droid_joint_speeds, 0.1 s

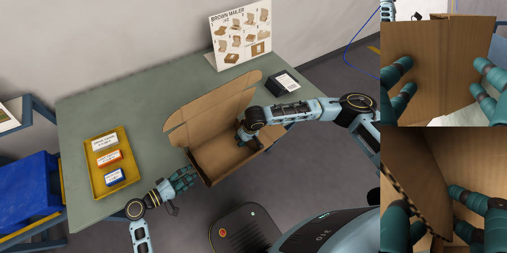R joints 79 33 -94 98 77 -86 -22, 460 -114 816, 2 -8 -100, 3 100 -8, 0, tips 18 -3 128, 19 11 127, -19 2 128, -19 -11 130. L joints -5 45 2 102 122 -77 -83, 411 199 895, 12 -97 -20, -3 20 -98, 70, tips 19 43 131, 19 -44 131, -19 -43 131, -19 43 131. Torso joints 643. Base. Camera 256 255 1561, 46 -21 -87, -45 -89 -3

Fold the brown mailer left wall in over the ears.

[0.00, 0.00, 0.00, 0.00, 0.00, 0.00, 0.00, 1.00, 0.000, 0.000, 0.000, 0.000, 0.000, 0.000, 0.000, 0.000, 0.000, 0.000, 0.000, 0.000, 0.31, 0.25, -0.34, 0.43, -0.54, 0.26, 0.70, 0.36, 0.000, 0.000, 0.000, 0.000, -0.001, -0.010, 0.000, 0.000, 0.000, 0.000, 0.000, 0.000, 0.000, 0.000, 0.000, 0.00]
